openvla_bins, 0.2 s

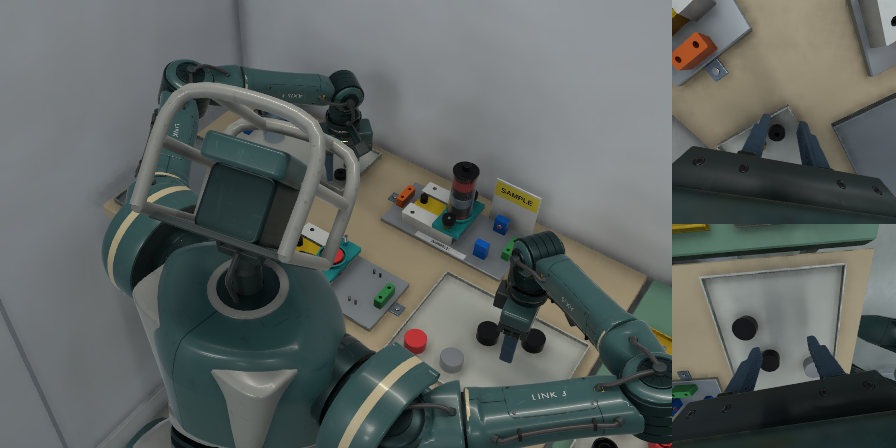R 294 190 1359, -2 70 72, -46 63 -62, 63. L 11 -105 1680, -2 68 73, -99 11 -13, 38. Base. Camera 1192, 1 -69 -72

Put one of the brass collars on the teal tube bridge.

128 128 128 128 128 128 146 128 127 129 128 127 126 88 128 128 128
